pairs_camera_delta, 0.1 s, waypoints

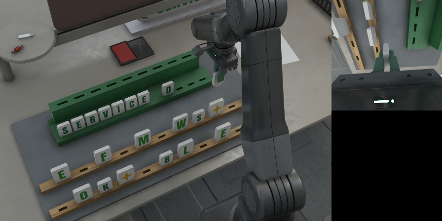R 174 -112 1451, 0 62 78, -47 -69 55, 11. Base. Camera 1223, 0 -62 -78

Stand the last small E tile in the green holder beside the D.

position x=-65 y=-19 z=+21 rotation rx=+0.0 ry=+0.0 rz=+0.5 grip=-11 | base forward=+0 left=+0 turn_left=+0.0
